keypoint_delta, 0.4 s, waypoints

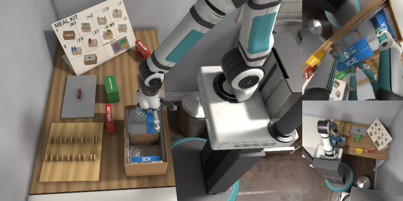R 18 852 530, -1 100 8, -100 0 -5, 22, tips 0 -22 147, 89 -29 145, 10 15 146, -9 15 147, -90 -29 145. Base. Camera 1112, 3 83 56, 100 -3 0

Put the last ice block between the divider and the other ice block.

R500502452462500512513501473t500515492i500500500m498488495r503488494l500500500 B500500500
